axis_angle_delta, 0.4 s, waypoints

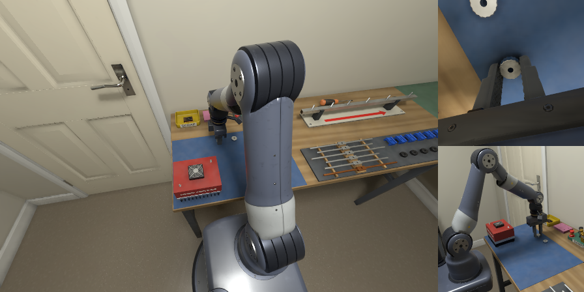R 501 58 22, 0 0 -100, -100 2 0, 24. Base. Camera 15 141 624, 59 -10 -80, -17 -99 0

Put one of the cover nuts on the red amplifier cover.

position: -3.4 2.5 5.8; rotation: 0.00 0.00 1.00 31.1; gripper: 1.9
base: 0.0 0.0 0.0
